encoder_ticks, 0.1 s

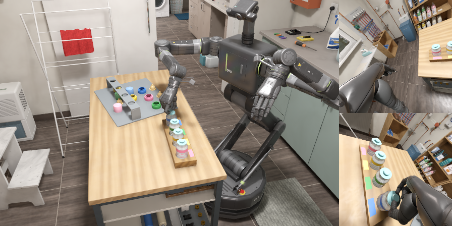R joints 93 35 -93 110 -121 69 -119, 483 -59 113, -6 -2 -100, 94 35 -6, 10, tips 18 29 107, 18 64 108, 7 44 66, -10 42 59, -22 40 54. L joints 97 88 -53 125 85 -99 48, 350 396 317, 0 0 -100, -97 -25 0, 96, tips 15 12 123, 21 -106 124, 4 -106 125, -13 -107 122, -28 -104 102. Torso joints 274. Base. Camera 1201 979 950, -47 -69 -55, -82 57 -2
3101,2447,995,3304,677,2835,697,10,18,29,107,18,64,108,7,44,66,-10,42,59,-22,40,54,3146,3049,1446,3474,3011,921,2591,96,15,12,123,21,-106,124,4,-106,125,-13,-107,122,-28,-104,102,274,0,0,2048

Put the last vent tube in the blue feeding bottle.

3119,2448,1007,3306,701,2848,689,13,18,26,107,18,66,108,7,44,66,-10,42,59,-22,40,54,3146,3049,1446,3474,3011,921,2591,96,15,12,123,21,-106,124,4,-106,125,-13,-107,122,-28,-104,102,274,0,0,2048
